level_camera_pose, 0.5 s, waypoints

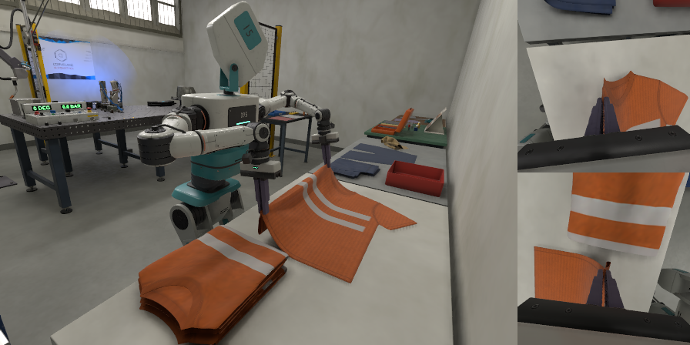R 37 419 805, 13 99 -8, -83 15 54, 6. L 381 419 1336, 20 97 -13, 81 -24 -53, 4. Base. Camera 1349, 2 34 94, 100 -5 0
R509605451513599492417515554006 L595605584520597487581476447004 B500500500

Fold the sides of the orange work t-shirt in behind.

R502614456511599493417514554005 L588614588520597487581476447000
